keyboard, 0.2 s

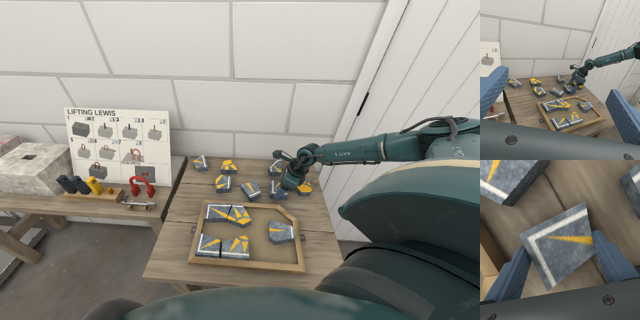R 154 587 484, -31 94 12, 37 0 93, 68. L -391 152 43, 59 9 80, 80 -4 -59, 110. Base. Head -32 42. Camera 1375, 0 67 74, 100 0 0

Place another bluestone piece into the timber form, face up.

R> r16 s1 x10
